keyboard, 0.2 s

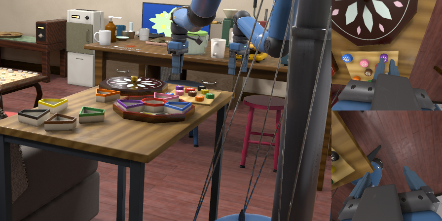R 337 396 2196, 0 100 0, 61 0 79, 94. L 68 391 2097, 0 100 -1, 48 1 88, 16. Base. Camera 480, 1 26 97, 100 -5 0

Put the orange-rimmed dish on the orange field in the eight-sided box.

B -1 1 0.0
